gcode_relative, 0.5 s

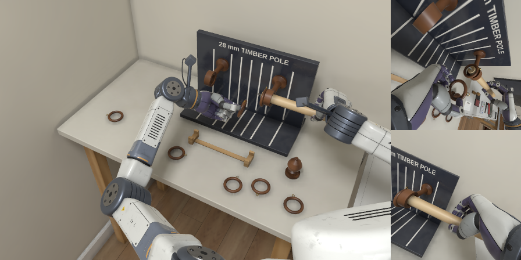R 672 101 186, 38 28 -88, 92 -9 37, 22, tips 15 28 124, 20 65 125, 4 65 125, -12 64 122, -27 64 109. L 622 303 173, -3 -100 -6, -74 -2 67, 31, tips 15 -15 110, 16 -78 109, 6 -45 64, -10 -43 56, -22 -42 51. Base. Camera -138 130 866, 65 28 -71, 38 -93 -2

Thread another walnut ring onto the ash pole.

T1 G91 G1 X0.0 Y0.0 Z0.0 A0.0 B0.0 C0.0 S6.6
T1 M100 (thumb) 0.1 1.0 -1.0
T2 G91 G1 X62.0 Y-17.5 Z2.4 A-1.6 B1.6 C1.0 S16.2
T2 M100 (thumb) 0.7 -1.0 0.0
T2 M100 (middle) 0.0 0.0 -0.9
T2 M100 (little) -0.4 0.0 -1.1
